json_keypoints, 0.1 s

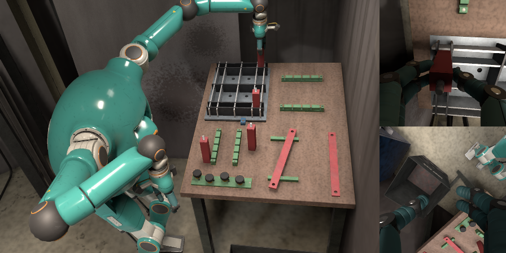R 310 -322 258, 0 0 -100, -68 73 0, 39, tips 0 -29 146, 12 27 147, -12 27 147. L 512 598 148, 0 6 -100, -1 -100 -6, 22, tips 0 18 145, 12 -21 146, -12 -20 146. Base. Camera 651 -1001 1267, -23 68 -69, 97 18 -14
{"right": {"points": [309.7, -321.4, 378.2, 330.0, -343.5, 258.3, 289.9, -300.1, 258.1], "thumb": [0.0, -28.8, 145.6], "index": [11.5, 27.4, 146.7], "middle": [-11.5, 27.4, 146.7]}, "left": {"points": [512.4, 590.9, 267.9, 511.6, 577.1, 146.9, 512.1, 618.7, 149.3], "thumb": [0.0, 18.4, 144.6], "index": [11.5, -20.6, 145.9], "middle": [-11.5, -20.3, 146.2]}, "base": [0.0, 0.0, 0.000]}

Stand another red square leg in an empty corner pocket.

{"right": {"points": [309.5, -321.6, 378.2, 330.0, -343.7, 258.3, 289.6, -300.1, 258.2], "thumb": [0.0, -29.2, 145.8], "index": [11.5, 27.7, 146.8], "middle": [-11.5, 27.7, 146.8]}, "left": {"points": [512.3, 590.8, 262.9, 511.8, 584.4, 142.3, 512.1, 611.4, 143.9], "thumb": [0.0, -12.7, 128.5], "index": [11.5, 5.2, 134.9], "middle": [-11.5, 6.7, 134.3]}}
